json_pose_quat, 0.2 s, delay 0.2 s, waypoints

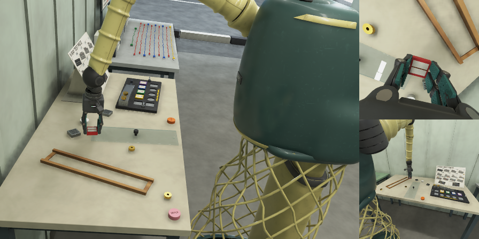R 728 -133 97, 3 -3 -100, 97 24 3, 43. Base. Camera 513 1062 835, -10 -87 -48, -99 5 13
{"arm": {"position": [0.728, -0.133, 0.097], "rotation": [0.021, 0.618, 0.786, 0.000], "gripper": 0.043}, "base": [0.000, 0.000, 0.000]}

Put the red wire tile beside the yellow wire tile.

{"arm": {"position": [0.690, -0.228, 0.098], "rotation": [0.022, 0.631, 0.775, -0.005], "gripper": 0.031}, "base": [0.000, 0.000, 0.002]}
